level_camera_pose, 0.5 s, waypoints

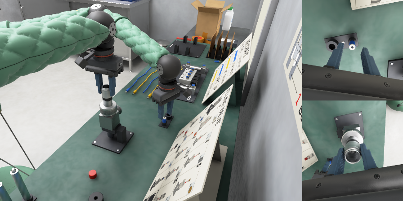R -138 380 620, 0 100 0, -94 0 34, 33. L 73 534 704, 0 100 0, -73 0 -68, 39. Camera 1378, 2 56 83, 100 -3 0
R466595405500600500406500534033 L518634426500600500427500432039

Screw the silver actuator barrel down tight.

R466595405500600500488500599000
